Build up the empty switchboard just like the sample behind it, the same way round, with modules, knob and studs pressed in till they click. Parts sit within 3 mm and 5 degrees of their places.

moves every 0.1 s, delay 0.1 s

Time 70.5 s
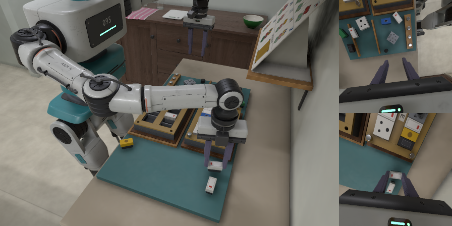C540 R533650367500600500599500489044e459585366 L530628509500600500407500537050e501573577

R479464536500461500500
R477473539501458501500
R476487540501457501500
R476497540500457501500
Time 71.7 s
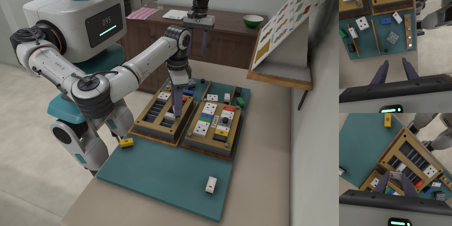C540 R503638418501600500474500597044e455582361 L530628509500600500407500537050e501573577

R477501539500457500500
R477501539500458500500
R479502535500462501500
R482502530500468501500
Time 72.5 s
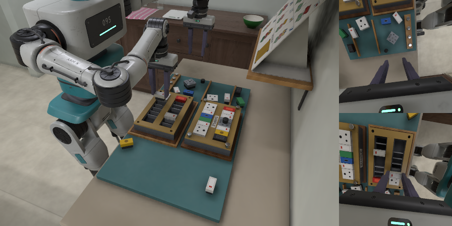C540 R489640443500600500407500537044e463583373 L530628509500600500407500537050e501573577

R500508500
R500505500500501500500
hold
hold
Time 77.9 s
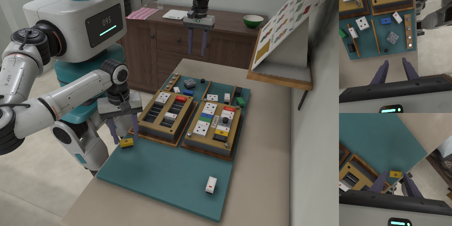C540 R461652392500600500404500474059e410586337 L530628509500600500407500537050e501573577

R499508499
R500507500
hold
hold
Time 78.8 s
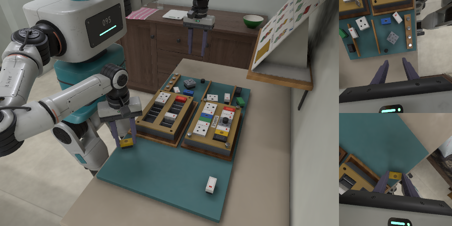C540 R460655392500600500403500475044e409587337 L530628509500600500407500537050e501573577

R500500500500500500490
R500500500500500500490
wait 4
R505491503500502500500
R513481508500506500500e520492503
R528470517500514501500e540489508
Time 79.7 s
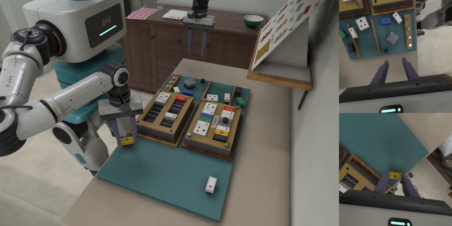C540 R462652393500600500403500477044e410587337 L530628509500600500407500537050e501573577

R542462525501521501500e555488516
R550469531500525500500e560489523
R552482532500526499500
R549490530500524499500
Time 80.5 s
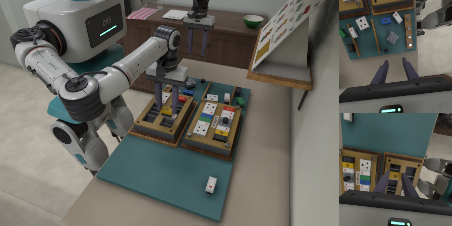C540 R496637414499600500407499536044e450580356 L530628509500600500407500537050e501573577

R501516500
R500514500
R500508499
R500503499
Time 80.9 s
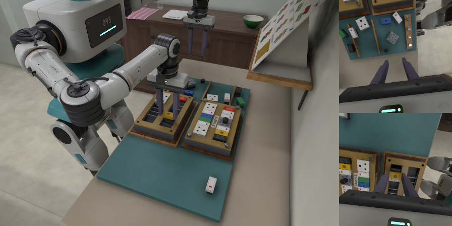C540 R497643414500600500407500537044e450583356 L530628509500600500407500537050e501573577

hold
hold
hold
R499503500
R499505499
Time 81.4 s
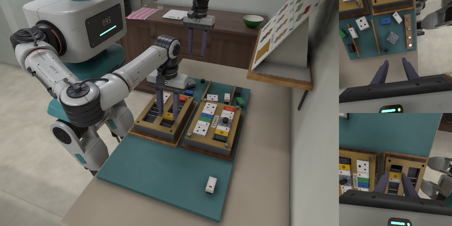C540 R497643414500600500407500537044e449584356 L530628509500600500407500537050e501573577

R500506499
R500506500
hold
hold
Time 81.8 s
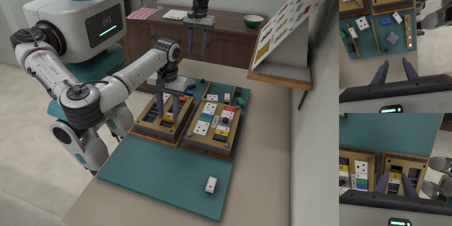C540 R497646414501600501407500537044e449585356 L530628509500600500407500537050e501573577

hold
R500505499
R500509500
R500511500
R500513499
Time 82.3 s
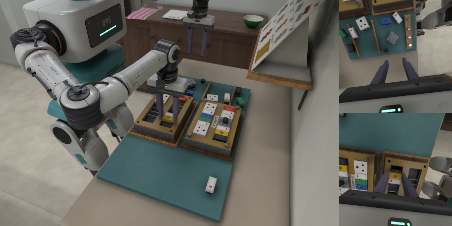C540 R497647414501600501407500537044e449586356 L530628509500600500407500537050e501573577

R499516499
R499517499
R499516499
hold
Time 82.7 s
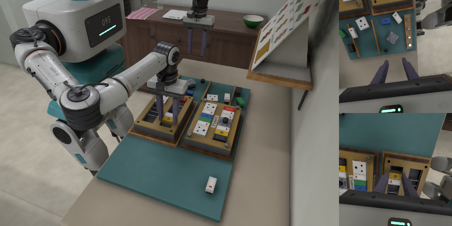C540 R497649414501600501407501537044e449586356 L530628509500600500407500537050e501573577

hold
R499508499
R499502499499501501512
R499500499
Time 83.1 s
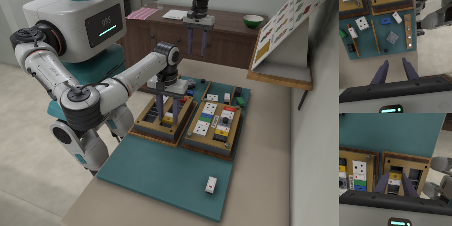C540 R497649414501600500407501537044e449586356 L530628509500600500407500537050e501573577

R499500499500500501500
hold
hold
R501500501
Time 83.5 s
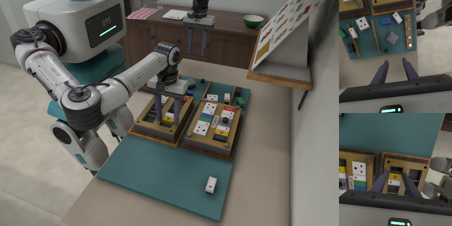C540 R497649414500600500407500537056e449586356 L530628509500600500407500537050e501573577

hold
hold
hold
R500491499500501500503
R502483496500503500500
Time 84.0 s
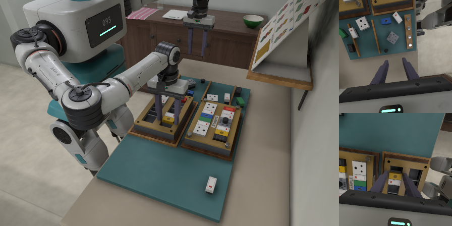C540 R497649414500600500407500537056e449586356 L530628509500600500407500537050e501573577

R508484484500511500500
R515489470500522500500
R523497455500532500500
R529503444500540500500
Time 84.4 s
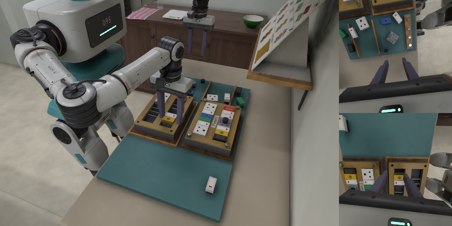C540 R500642407500600500415500553059e447583354 L530628509500600500407500537050e501573577

R531505439500543500500
R531505439500543500500
R531506440499543499500
R531506440499543499500
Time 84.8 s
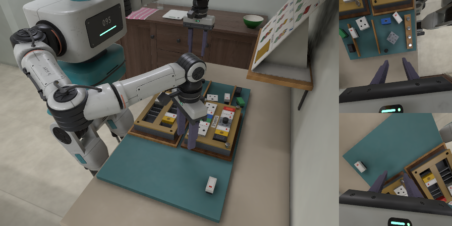C540 R513644381499600501464499593059e445583352 L530628509500600500407500537050e501573577

R529505444499540499500
R526504450499536500500
R519504465499526499500
R511506480498514499500
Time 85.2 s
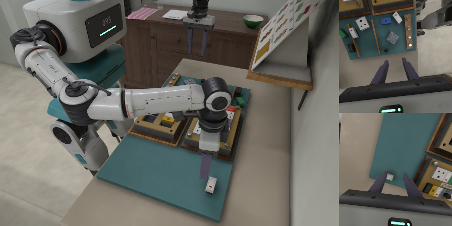C540 R525646356499600501525499597059e451582357 L530628509500600500407500537050e501573577

R505509491498506499500
R503511498
R501510500
R501506500
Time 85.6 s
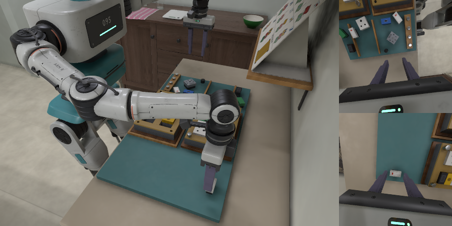C540 R528650350500600500538500592059e454583360 L530628509500600500407500537050e501573577

R501503500
hold
hold
R500504500
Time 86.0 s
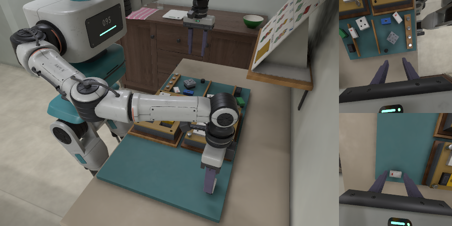C540 R528651350500600500538500592059e454584360 L530628509500600500407500537050e501573577

R500508500
R500509500
R500507500
hold
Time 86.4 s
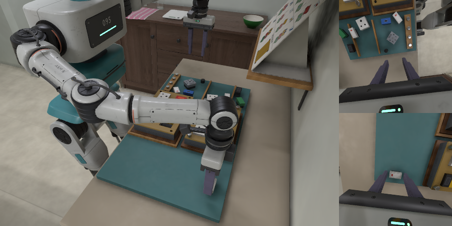C540 R528654350500600500538500593059e454585360 L530628509500600500407500537050e501573577

R500501500
R501500500500500500460
R500500500500500500460
R500500500500500500460
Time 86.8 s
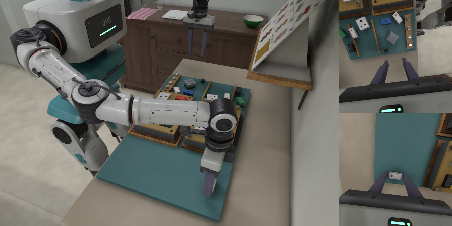C540 R528655350500600500538500593059e454586361 L530628509500600500407500537050e501573577

hold
R500500500500500500460
R500500500500500500490
R500500500500500500490
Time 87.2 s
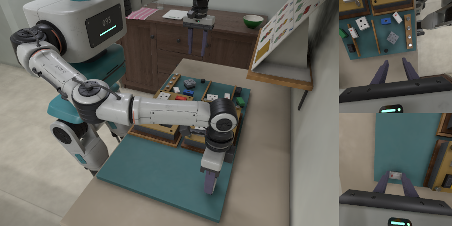C540 R528655350500600500538500593044e454585361 L530628509500600500407500537050e501573577

R500500500500500500490
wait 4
R499492507500497500500
R496482516500492500500
R492468534500483500500
R488460552501474501500
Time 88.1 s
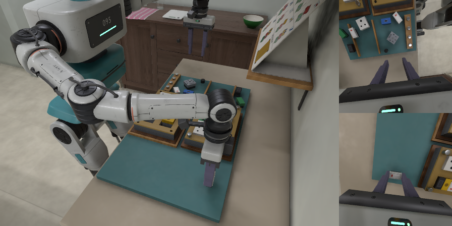C540 R527650356500600499529501596044e452584359 L530628509500600500407500537050e501573577

R485465562500469501500
R484477566500467501500
R484490567501467501500
R484499567501467501500
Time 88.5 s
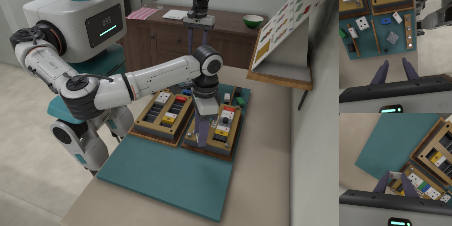C540 R521636383501600499482501598044e451579357 L530628509500600500407500537050e501573577

R484503567501467501500
R484503567501467501500
R484503566501467501500
R484503565501468501500
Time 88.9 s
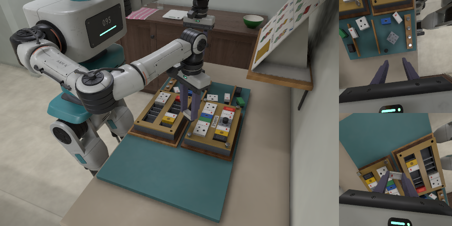C540 R514637413500600499436501577044e457580363 L530628509500600500407500537050e501573577

R485502562500469500500
R487502556500472500500
R491503538501482500500
R496505519501491500500
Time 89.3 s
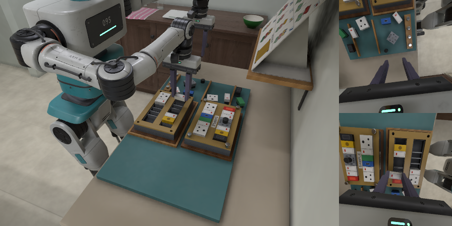C540 R508638439500600499409500541044e466581376 L530628509500600500407500537050e501573577

R499509506
R500511501
R500509500
R500506499
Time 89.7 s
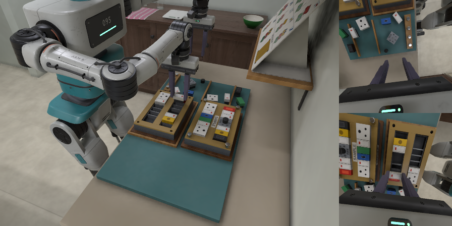C540 R508642442500600500407500537044e467583379 L530628509500600500407500537050e501573577

hold
hold
hold
R500502500
R501505500
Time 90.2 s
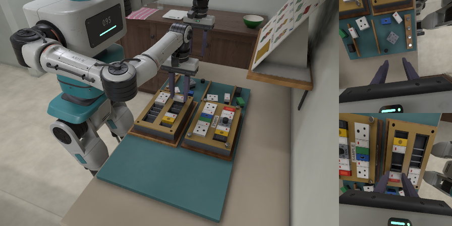C540 R508643441500600500407500537044e467583379 L530628509500600500407500537050e501573577

R501507500
R500506500
hold
hold
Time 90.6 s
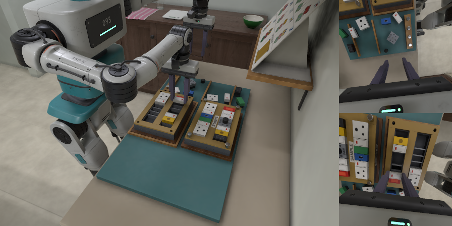C540 R508646442500600500407500537044e467585379 L530628509500600500407500537050e501573577

R500501499
hold
R500502499
R500505499
R499509500
R499512500
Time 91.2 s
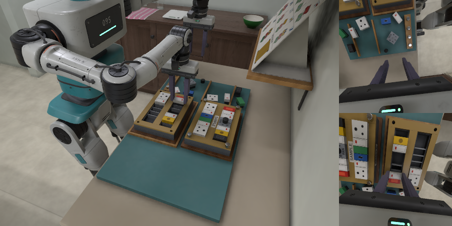C540 R508646442500600500407500537044e467585379 L530628509500600500407500537050e501573577

R499515500
R500516500
R500519499500499501500
R499519499
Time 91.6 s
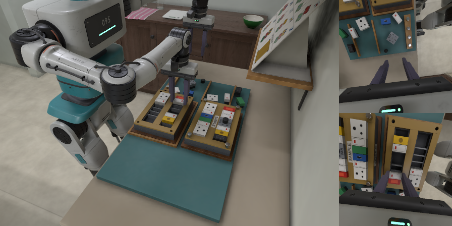C540 R508649442501600500407501537044e466586379 L530628509500600500407500537050e501573577

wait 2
R499508500
R499502500500500501512
R499500500
hold
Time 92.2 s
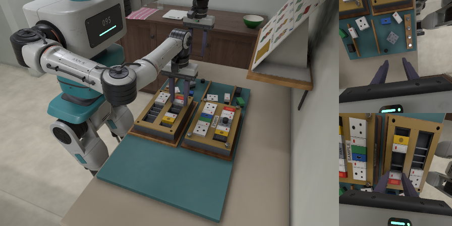C540 R508649442501600500407501537044e466586379 L530628509500600500407500537050e501573577

hold
hold
hold
R498492495
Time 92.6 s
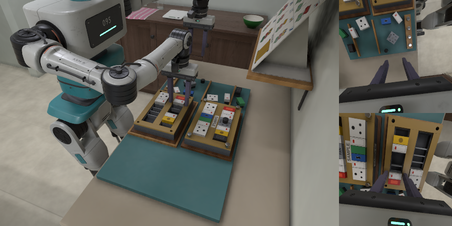C540 R508649442500600500407500537056e466586379 L530628509500600500407500537050e501573577

R495485486
R488483470
R481486455
R477492446
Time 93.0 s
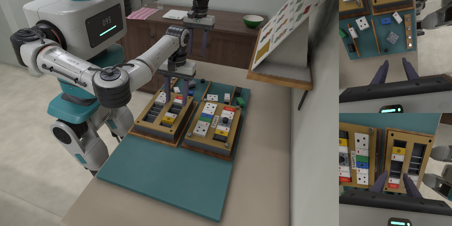C540 R504643432500600500407500537056e463584372 L530628509500600500407500537050e501573577

R475498443 L499501499500501500500
R474501442 L497503495500504500500
R475502441 L492507488500509500509
R475502441 L482515473500521500500
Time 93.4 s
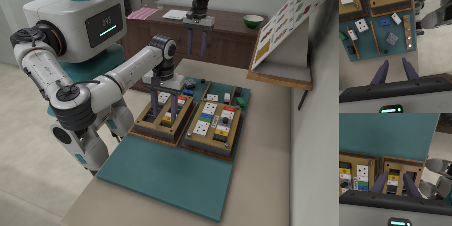C540 R492642407500600501407500537056e445583352 L529629507500600500409500541050e501573577

R475501441 L473523459500532500500
R475501441 L469527452500537500500e526506464
R475501441 L467528450500539500500e527505459
R475501442499500500500 L467527452500538500500
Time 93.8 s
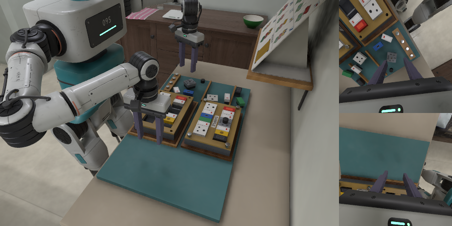C540 R481642380500600501407500537056e422583339 L517639489500600501439500579059e510575566

R475501442 L471524457500533500500
R475501442 L480517470499523501500
R476501442 L490511485499512501500
R477501445 L497509495499504500500
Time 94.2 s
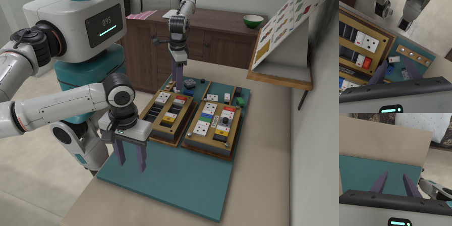C540 R470643354500600501407500537056e399581335 L506648473500600501479499598059e519579547

R479501451 L500508499
R485500466 L500505500
R492500481 L500503500
R497500493
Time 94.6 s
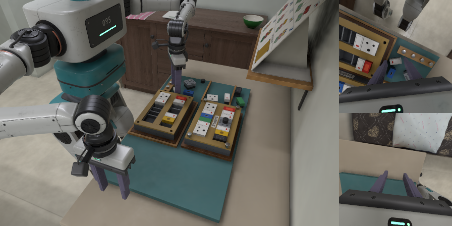C540 R461643336500600501407500537056e387579336 L505651472500600500480500598059e519581546

hold
R500500500
hold
L500501500
L500504500500501500500
